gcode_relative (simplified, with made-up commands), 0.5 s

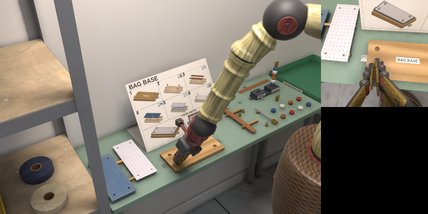R 553 120 50, 46 -16 -88, -32 -95 1, 2. Base. Camera 43 965 975, 47 -68 -57, -84 -54 -4

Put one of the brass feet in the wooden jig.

G91 G1 X4.0 Y-4.9 Z0.5 A0.0 B0.0 C0.0 S0.5
